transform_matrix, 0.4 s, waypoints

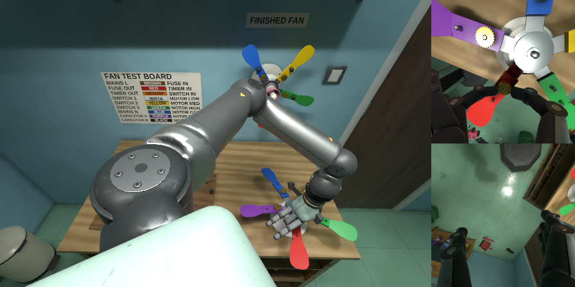R 522 -271 452, 0 0 -100, 0 100 0, 126, tips 0 -75 145, 23 74 147, 0 74 147, -23 74 147. L 483 223 120, -6 1 -100, 99 -14 -6, 19, tips 0 21 129, 23 -103 128, 0 -15 130, -23 -100 131. Base. Head 64 42. Camera 93 75 785, 32 66 -67, 90 -44 0
right matrix: -1.000 0.000 -0.002 0.522 0.000 1.000 0.000 -0.271 0.002 0.000 -1.000 0.452; gripper: 0.126; thumb: 0.000 -0.075 0.145; index: 0.023 0.074 0.147; middle: 0.000 0.074 0.147; ring: -0.023 0.074 0.147
left matrix: 0.138 0.989 -0.059 0.483 0.990 -0.137 0.009 0.223 0.000 -0.059 -0.998 0.120; gripper: 0.019; thumb: 0.000 0.021 0.129; index: 0.023 -0.103 0.128; middle: 0.000 -0.015 0.130; ring: -0.023 -0.100 0.131
base: 0.000 0.000 0.000
head: 1.114 0.739

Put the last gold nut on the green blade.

right matrix: -1.000 0.000 -0.001 0.522 0.000 1.000 0.000 -0.271 0.001 0.000 -1.000 0.453
left matrix: -0.020 0.999 -0.051 0.464 1.000 0.020 -0.003 0.295 -0.002 -0.051 -0.999 0.144; gripper: 0.036; thumb: 0.000 0.027 0.129; index: 0.023 -0.103 0.129; middle: 0.000 -0.026 0.131; ring: -0.023 -0.103 0.130
